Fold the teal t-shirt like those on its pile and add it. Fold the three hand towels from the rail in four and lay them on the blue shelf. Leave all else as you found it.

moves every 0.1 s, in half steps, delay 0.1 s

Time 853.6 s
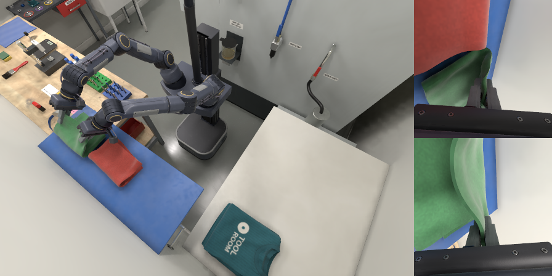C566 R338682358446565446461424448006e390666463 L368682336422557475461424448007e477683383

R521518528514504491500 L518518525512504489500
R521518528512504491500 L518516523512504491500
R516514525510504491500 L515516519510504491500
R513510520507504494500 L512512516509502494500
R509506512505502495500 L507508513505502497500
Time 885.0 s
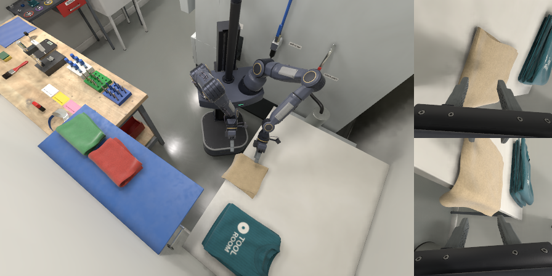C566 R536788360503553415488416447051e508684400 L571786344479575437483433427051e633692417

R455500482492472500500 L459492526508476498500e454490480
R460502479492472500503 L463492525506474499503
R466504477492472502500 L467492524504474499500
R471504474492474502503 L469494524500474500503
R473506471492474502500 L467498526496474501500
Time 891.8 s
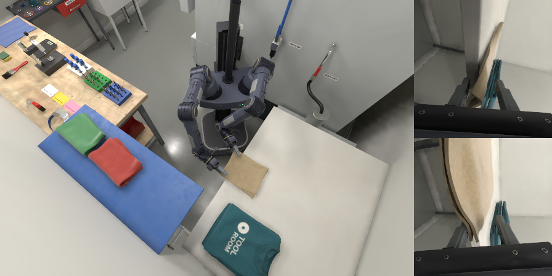C566 R526797323573522435518403487046e475711387 L548798354543520412518403487046e564720399

L502498501500500500497
L502498501500500500497
hold
hold
hold
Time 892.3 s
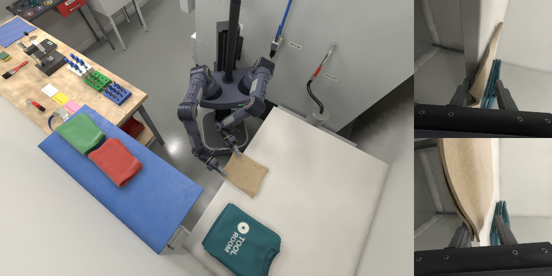C566 R526797323573522435518403487043e474711387 L548797354543520412518403487043e564720399

R502498501498500500485 L501498504500500500485
hold
hold
hold
hold
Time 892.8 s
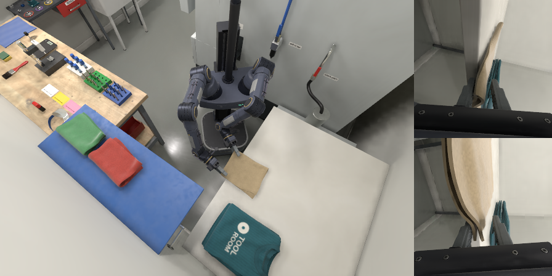C566 R526797323573522435518402487029e474711387 L548797354543520412518403487028e564720399

hold
R503496503500500502485 L502500501500500500486
R501498504
R500498502500500500500
R500502502
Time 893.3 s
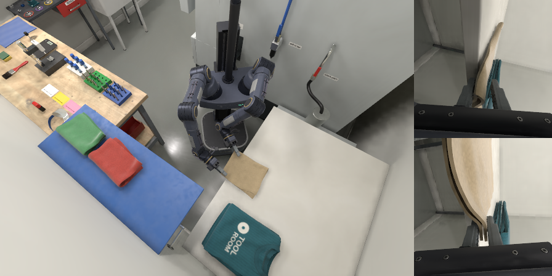C566 R526797323573523435519403487013e475710387 L548798354543520412518403487022e564720399

R502500501500500500487 L500500502500500500485
hold
R502500501 L502502501
L502502501
R500502502 L502502501
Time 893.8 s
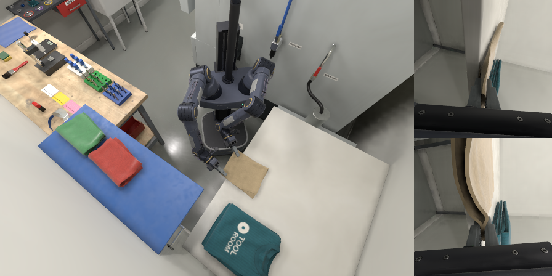C566 R526798323573523435519403487005e475711387 L548798354543520412518403487005e564720399

R500500502
L500500502
hold
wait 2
R500492500 L500492500
R497484497 L499484496500500502500
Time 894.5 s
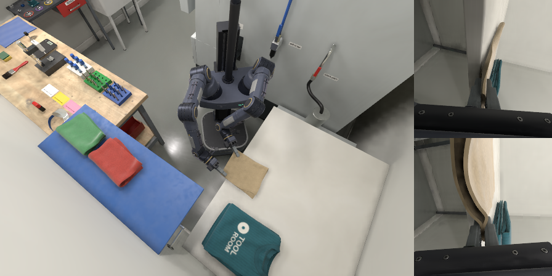C566 R526798323573523435519403487005e475711387 L548798354543520412518403487005e564721399

R494470493500500502500 L494470493
R489458490503502503500 L493458487503502503500
R484442485503504505500 L488442482503504505500
R481432482503506505500 L487432478503504505500
R479422482503506505500 L486424476503506505500
